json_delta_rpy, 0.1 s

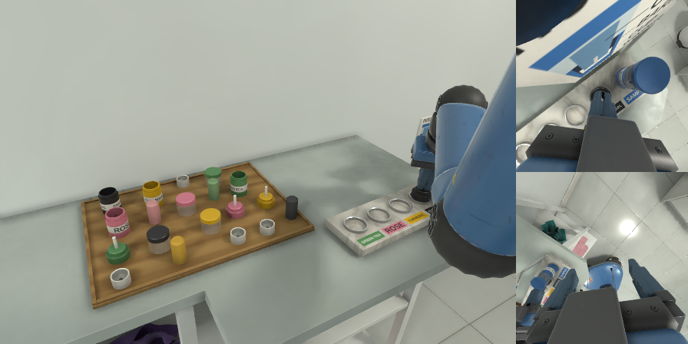R 637 -213 205, 0 0 -100, -17 -99 0, 94. L 574 63 69, 36 -8 -93, -22 -97 0, 4. Base. Camera -103 397 475, 86 6 -51, 8 -100 1

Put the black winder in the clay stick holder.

{"left": {"position": {"x": -0.2, "y": -0.3, "z": -1.7}, "grip": 0.00}}
